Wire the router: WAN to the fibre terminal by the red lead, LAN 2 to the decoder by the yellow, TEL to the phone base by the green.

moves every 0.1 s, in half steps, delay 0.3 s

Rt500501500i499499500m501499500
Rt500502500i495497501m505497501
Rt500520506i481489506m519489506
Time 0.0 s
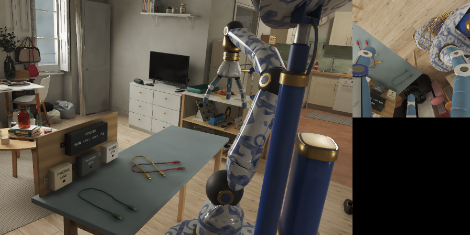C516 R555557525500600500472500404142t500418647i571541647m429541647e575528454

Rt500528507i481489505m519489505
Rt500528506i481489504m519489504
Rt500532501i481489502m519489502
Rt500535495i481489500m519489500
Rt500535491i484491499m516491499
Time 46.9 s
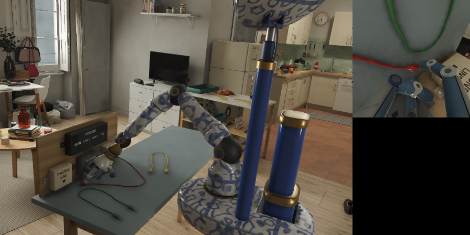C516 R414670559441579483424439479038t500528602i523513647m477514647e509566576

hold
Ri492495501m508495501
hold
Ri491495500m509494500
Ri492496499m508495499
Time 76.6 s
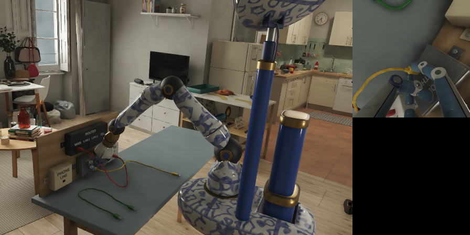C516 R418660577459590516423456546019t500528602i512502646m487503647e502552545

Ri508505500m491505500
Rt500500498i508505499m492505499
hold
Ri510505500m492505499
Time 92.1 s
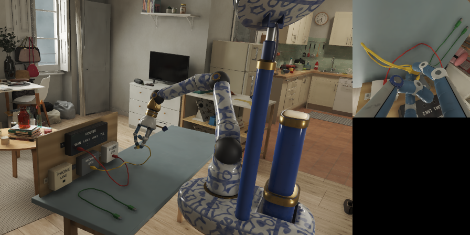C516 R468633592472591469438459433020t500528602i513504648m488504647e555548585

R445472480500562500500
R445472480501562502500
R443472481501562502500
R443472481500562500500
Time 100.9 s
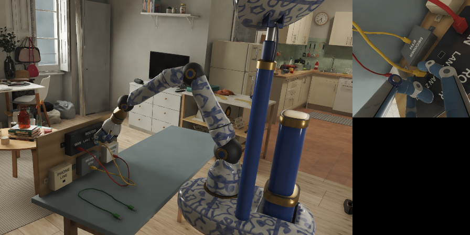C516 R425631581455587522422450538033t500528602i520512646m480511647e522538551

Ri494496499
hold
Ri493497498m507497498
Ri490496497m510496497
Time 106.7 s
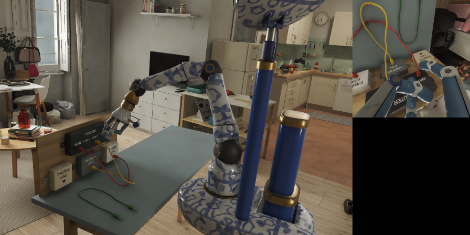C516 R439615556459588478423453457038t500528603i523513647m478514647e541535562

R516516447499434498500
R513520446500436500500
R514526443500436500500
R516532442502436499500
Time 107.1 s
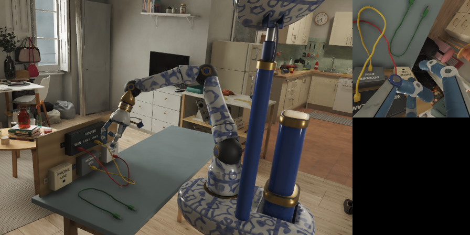C516 R443616544475589462451454426038t500528603i523513647m478514647e537541571

R514542443502436499500
R514550441502436499500
R516562440502436499500
R517574438503436501500
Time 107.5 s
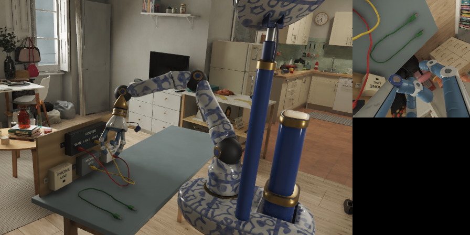C516 R447622532495589455490455411038t500528603i523513647m478514647e527549575

R517586438501438502500e430560486
R516592440501440502500e430564480
R517592444503444501500e434560472
R516586447503448501500
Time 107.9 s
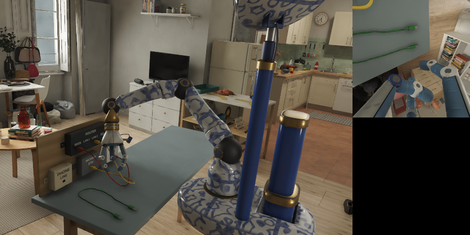C516 R450635520516590459532456416038t500528603i523513647m478514647e513559574

R513570456501458502500
R511550468501468502500
R506526483501482502500
R502508493
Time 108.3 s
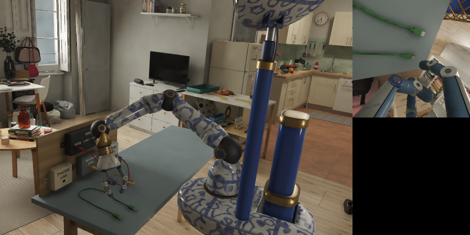C516 R454654508531590470564457436038t500528603i523513647m478514647e498572568

R500500500
hold
R500502500
R497516499501500502500
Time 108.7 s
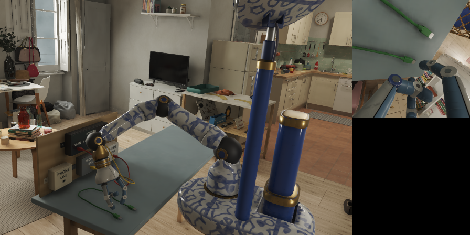C516 R455661504535590475573457447038t500528603i523513647m478514647e494577564

R497530499
R497540499
R497542499
R498534501501498502500
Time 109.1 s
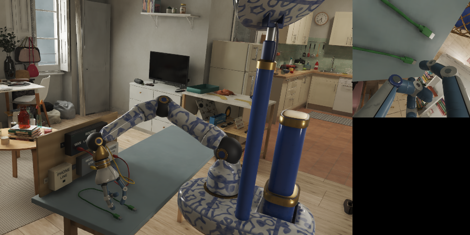C516 R455662504534591475573458447038t500528603i523513647m478514647e494577564

R500526500
hold
R500504500
hold
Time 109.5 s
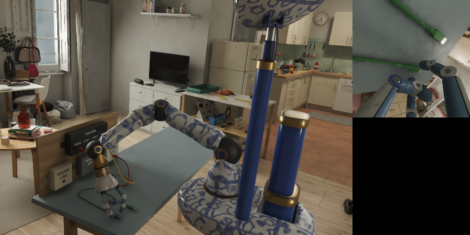C516 R454670504534591476574458447038t500528603i523513647m478514647e491581563

hold
R502498499497500499500
hold
R501498502
hold
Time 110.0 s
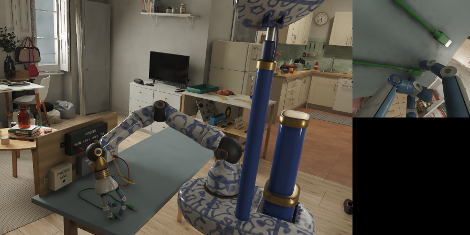C516 R454672504534591476574459447038t500528603i523513647m478514647e491582563

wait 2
Ri492495501m508494501
hold
Ri491495500m509494500
Ri492495499m508496499
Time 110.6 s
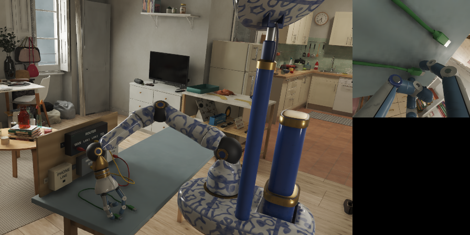C516 R454672504534591475574458448038t500528603i523513647m478514647e491582564

R500500500m511493496
Ri494497498m514492494
Ri492496497m515491493
Ri488495495m516492492
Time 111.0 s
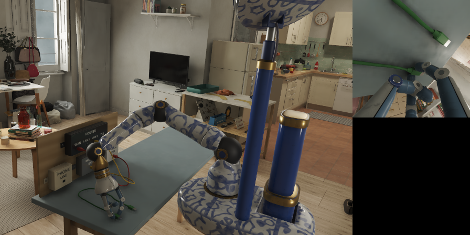C516 R454672504534591475574458448025t500528603i514508648m486508648e491582564

Ri485494493m515495491
Ri481494490m514498492
Ri480496490m513502493
Ri479497490m513505494
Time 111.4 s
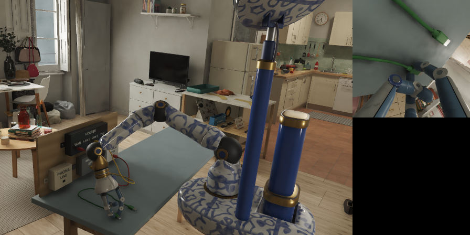C516 R454671504534591475574457448021t500528603i515506648m490503647e491582564

hold
R500484500
R500460500
R500440500
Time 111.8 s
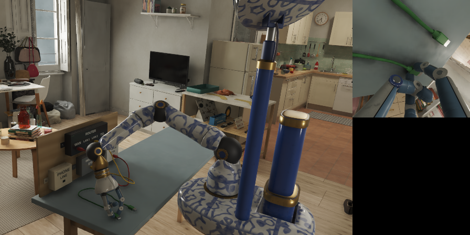C516 R454672504534591475574458448021t500528603i513506647m488504646e491582564

R500432500
R500448500
hold
hold
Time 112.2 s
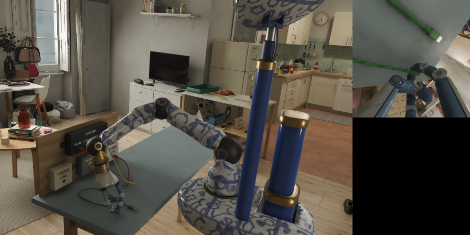C516 R454665504534591475574458448022t500528603i511506647m487508647e493578564

R500500500
hold
R494498507500510500500
R485496517500526500500
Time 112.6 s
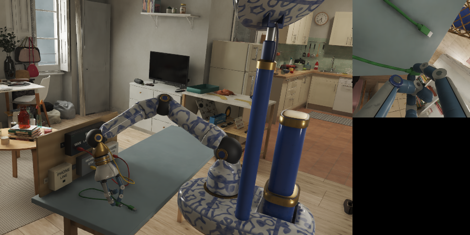C516 R454658504534591475574458448022t500528603i511506647m487508647e494575564

R479494529500542500500
R474494538502554499500e526492533
R471492541502560499500e530488533
R468492540500562500500
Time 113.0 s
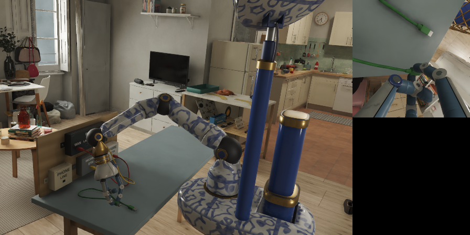C516 R453658505532591472569458442022t500528603i511506647m487508647e495574565

R469492537500564500500
R471492535500564500500
R473492530500564500500
R473492525500564500500
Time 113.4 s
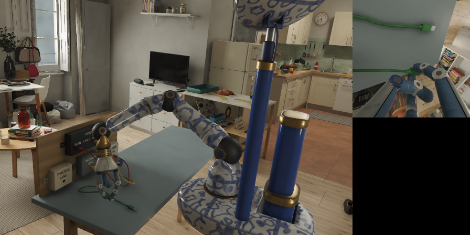C516 R447656512521591463544458421022t500528603i511506647m487509647e502571571

R474492521500564500500
R473492519500564500500
R474490516500564500500
R475490512501564502500
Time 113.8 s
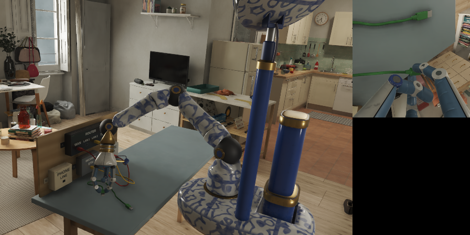C516 R440655519500591458497458409022t500528603i511505647m487510647e508565574

R476492509503564501500
R476492509502564499500
R475492512500564500500
R475494514501564502500
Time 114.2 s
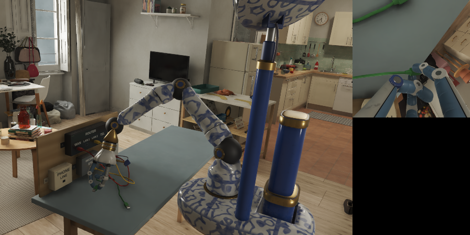C516 R434653523480591462456458421022t500528603i511505647m487510647e512556569

R473494515503564501500
R473494515502564499500
R474494516502564499500
R473494519504564499500
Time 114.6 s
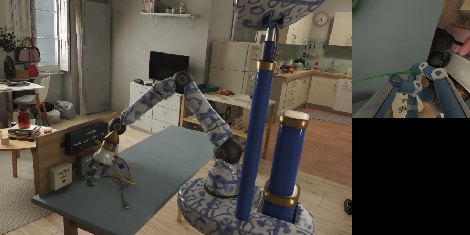C516 R428652526466591475425458449022t500528603i510504646m487510648e512547557

R471492520504564500500
R472492522503564501500
R473494523503564501500
R473496523504562499500
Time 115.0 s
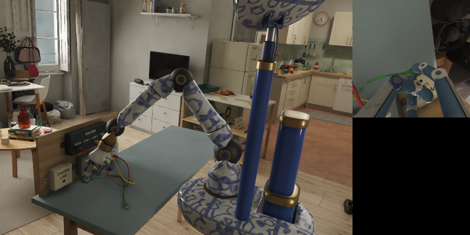C516 R422651530459591494410459489022t500528603i510504646m487511648e510543540

R475496518504550500500
R482498514503538501500
R490500508502524499500
hold
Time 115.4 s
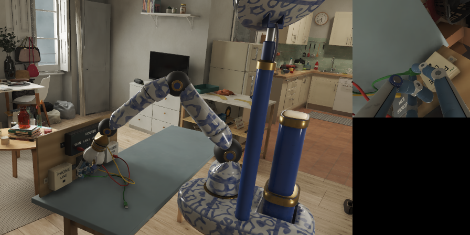C516 R416650536461591513414459530022t500528603i510504646m487511648e506545525

hold
R500500500503500501500
R500500500
hold
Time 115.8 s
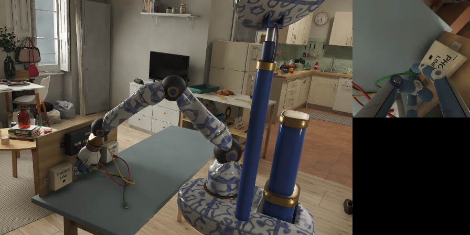C516 R414649538464591521421458546022t500528603i510504646m487511648e504548519

hold
R490512495496514500500
R477530490489532500500
R465546486485544501500
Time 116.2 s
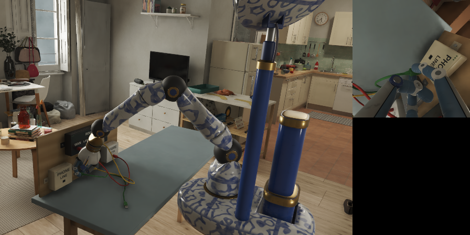C516 R414650538464591522422458545022t500528603i510504646m487511648e504548518

R460548485484550504500
R458538492489540504500
R462522502493522503500
R475508507496508501500
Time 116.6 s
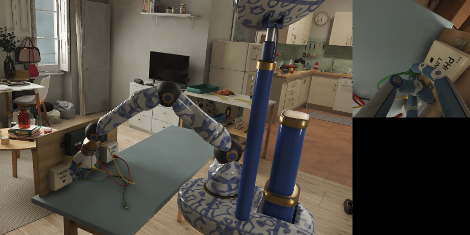C516 R410655536468592522432461562022t500528603i510503646m487511648e498554516

hold
R498498501501500502500
hold
Ri503502500m500496499
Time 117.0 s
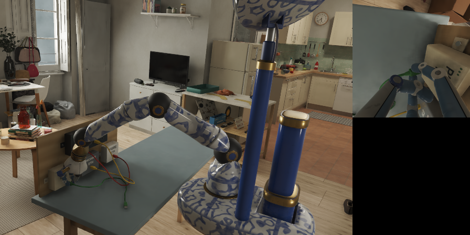C516 R402661536471593523447465577022t500528603i510503646m487512648e491564515

Ri506504500m506489499
Ri507505499
Rt500500498i507506499
Ri503505500m505494499
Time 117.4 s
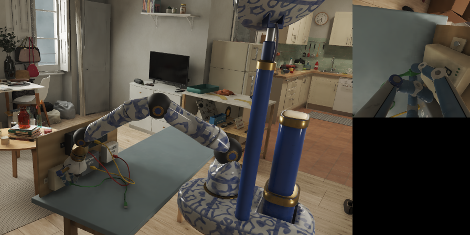C516 R402661536471593523447464577022t500528603i510503646m487512648e491564515

Ri498503501m504495499
Ri491499501m504494499
hold
hold
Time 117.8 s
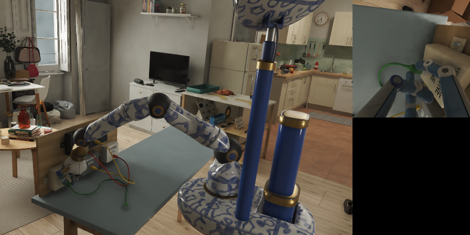C516 R402661536471593523447464577024t500528601i520508645m490502648e491564515

hold
hold
Rt500500502i497494497m505498499
Rt500500499i496491495m505496498
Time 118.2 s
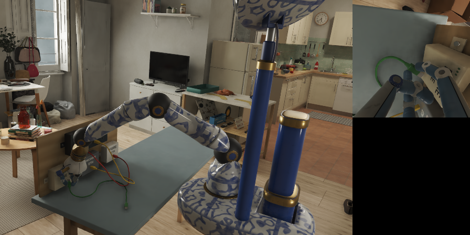C516 R402661536471593523447464577021t500528601i515508648m490497648e491564515

Ri495489494m505494498
Ri493491493m506495497
Ri491496495m506496498
Rt500500501i489502497
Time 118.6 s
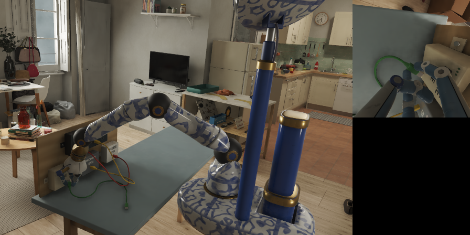C516 R402661536471593523447464577021t500528602i516504647m490494649e491564515

hold
hold
hold
Rt500500502i506504504
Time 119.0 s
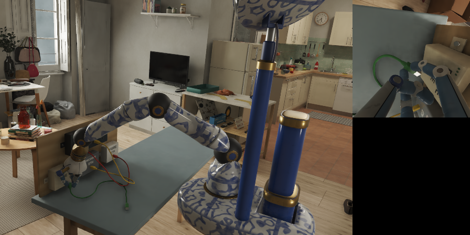C516 R402661536471593523447464577022t500528600i513500643m489488648e491564515

hold
Rt500500499i506504504
Ri510507502m498515502
Ri509507500
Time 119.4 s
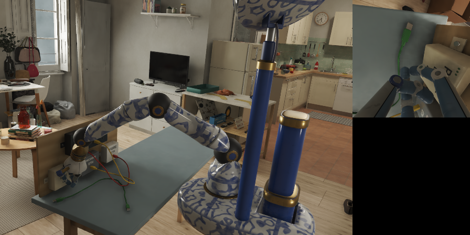C516 R402661536471593523447464577015t500528601i506502642m495488646e491564515

Ri509506500m497513501
Ri506504500m494508500
Rt500500501m493506500
Rm492505500
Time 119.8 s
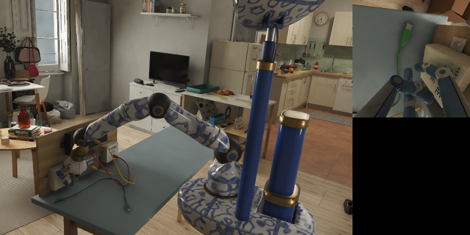C516 R402661536471593523447464577019t500528601i517509646m495498648e491564515

Rt500500502m492505500
Rm492504499
Rm492505499
Rm493504499
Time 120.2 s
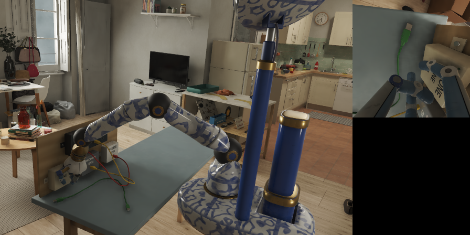C516 R402661536471593523447464577029t500528601i522513646m489507647e491564515

Rm495503500
hold
hold
Ri496498500m504498500
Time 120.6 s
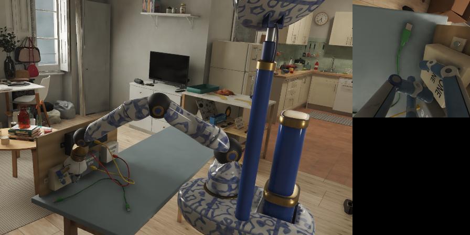C516 R402661536471593523447464577036t500528603i523513646m480512646e491564515

hold
hold
Ri498499500
hold
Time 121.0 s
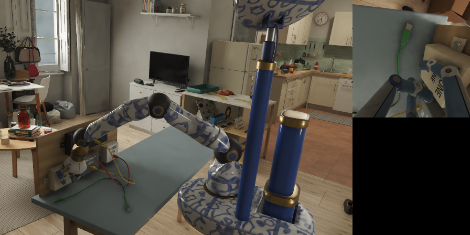C516 R402661536471593523447464577037t500528603i522513646m478513647e491564515

hold
hold
hold
hold
R506498493504488499500
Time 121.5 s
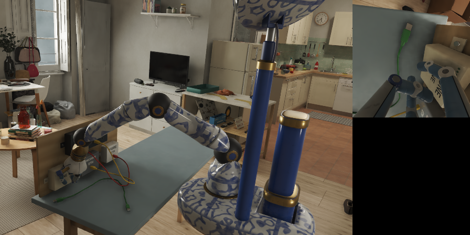C516 R402661536471593523447464577031t500528603i518511646m482511646e491564515

R514498486509472496500
R518496480514458497500
R518496480515448499500
R514494480511442500500
R508496482506440500500
